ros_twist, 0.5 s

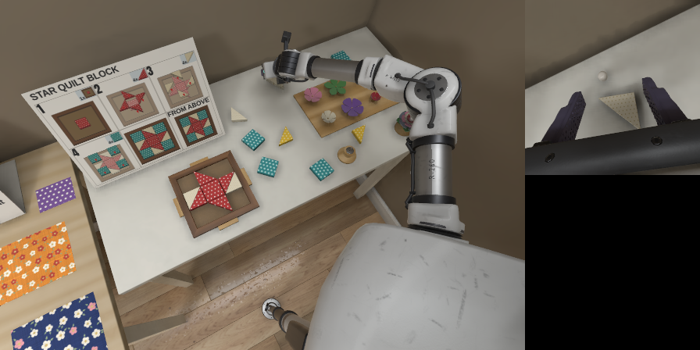R 840 439 54, 55 33 -77, 52 -85 1, 71. Base. Camera 143 273 814, 38 10 -92, 32 -95 3

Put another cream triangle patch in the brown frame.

twist: {linear: {x: 0.008, y: 0.004, z: -0.053}, angular: {x: 0.00, y: 0.00, z: -0.05}}
gripper: {position: 0.055}
cmd_vel: {linear: {x: 0.000, y: 0.000}, angular: {z: 0.000}}
